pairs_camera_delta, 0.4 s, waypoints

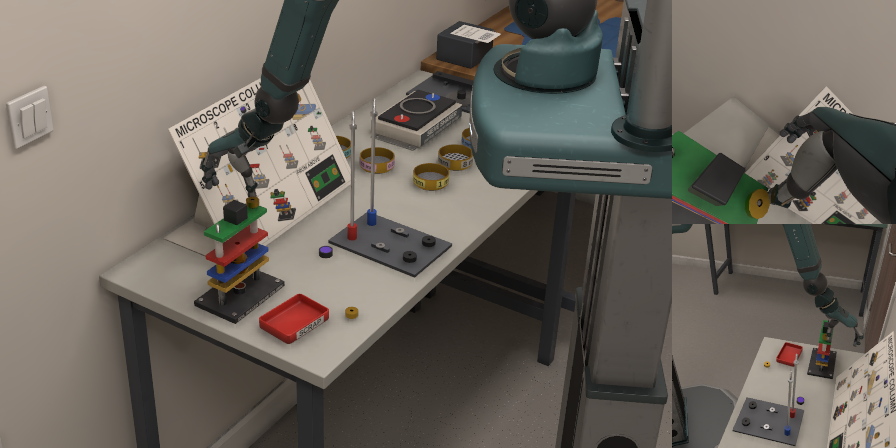R -198 -66 2059, 1 85 53, -77 -33 54, 75, tips 2 4 123, 24 93 126, 7 93 125. Base. Camera 1220, 0 -85 -53

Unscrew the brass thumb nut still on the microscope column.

position x=+7 y=+10 z=-15 rotation rx=+0.1 ry=-0.3 rz=-0.2 grip=+2 thumb thumb_x=+23 thumb_y=-3 thumb_z=+2 index index_x=+0 index_y=+0 index_z=+0 middle middle_x=+0 middle_y=+0 middle_z=+0 | base forward=+0 left=+0 turn_left=+0.1
